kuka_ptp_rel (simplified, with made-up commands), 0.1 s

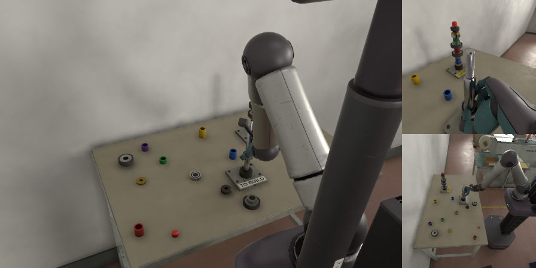R joints -10 44 -22 120 10 -29 65, 568 -93 865, 52 26 -81, 45 -89 1, 11, tips 18 28 106, 18 65 107, 6 43 75, -10 41 66, -21 39 60. Torso joints 679. Camera -259 401 1605, 77 -30 -57, -35 -94 1

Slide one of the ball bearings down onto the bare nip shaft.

PTP_REL {A1 0.28, A2 1.78, A3 0.43, A4 -0.57, A5 0.19, A6 -1.16, A7 0.35}
GRIP(15.6)
